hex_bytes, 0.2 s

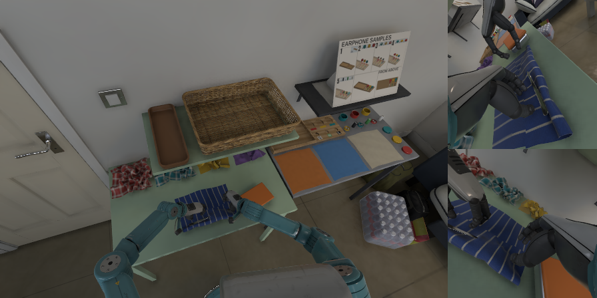R 79 1039 404, -22 98 0, -33 -7 94, 36, tips 15 22 124, 21 72 125, 4 72 125. L -69 1080 362, 3 100 2, -85 3 -52, 36, tips 15 -21 124, 21 -72 125, 4 -72 125. Base. Camera 1095, 5 81 58, 100 -6 0

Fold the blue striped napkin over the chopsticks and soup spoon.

800800800800800800A16800800800800800800800800800800800800800800800DED81B7377CD7F38927D980084F7E6800800800
